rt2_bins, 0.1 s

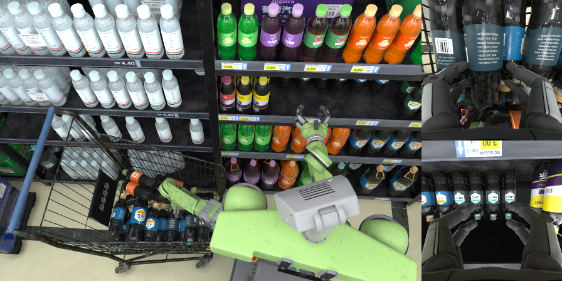R 580 38 1185, 95 19 -26, -19 98 -1, 59, tips 18 -37 146, 18 38 146, -18 37 146, -18 -37 146. L 213 500 597, -12 -32 -94, -20 93 -29, 67, tips 19 33 147, 18 -49 146, -18 -49 146, -18 34 146. Base. Camera -257 151 2432, 44 17 -88, 27 -96 -5

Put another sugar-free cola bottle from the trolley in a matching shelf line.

0 128 128 128 128 128 128 136 128 128 128 128 128 128 128 128 128 128 128 128 128 127 128 128 128 128 146 128 124 128 128 128 128 128 127 129 128 125 127 128 128 128
